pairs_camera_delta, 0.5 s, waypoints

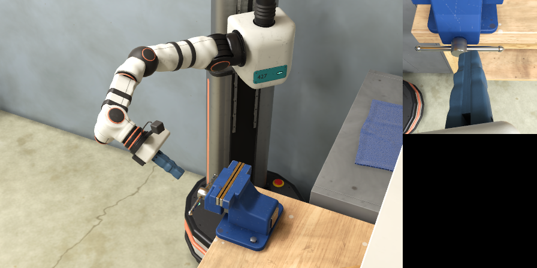R -59 97 1542, 78 62 6, -26 41 -87, 0. Camera 2049, 0 -77 -64

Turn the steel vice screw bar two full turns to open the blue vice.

position x=-1 y=+4 z=-3 rotation rx=-0.6 ry=+0.6 rz=+0.3 grip=+1
